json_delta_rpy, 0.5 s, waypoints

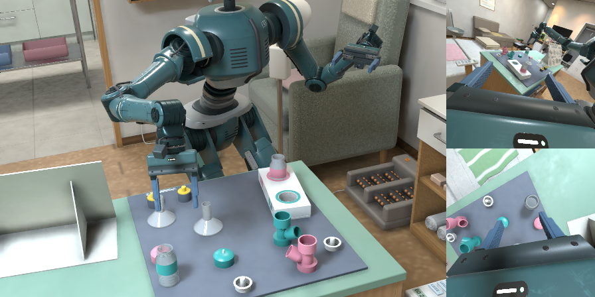R 494 -617 974, 29 -22 -93, -63 -78 -1, 74. L 368 212 1052, 30 -95 -7, -95 -31 9, 110. Base. Camera 1396 -1237 1673, -68 58 -46, 67 74 -6

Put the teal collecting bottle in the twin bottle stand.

{"right": {"position": {"x": 11.9, "y": -51.1, "z": -62.5}, "rotation": {"roll": -0.4, "pitch": -0.3, "yaw": -5.2}}, "left": {"position": {"x": 0.1, "y": 0.0, "z": -0.1}}, "base": {"forward": -0.1, "left": 0.1, "turn_left": 0.0}}
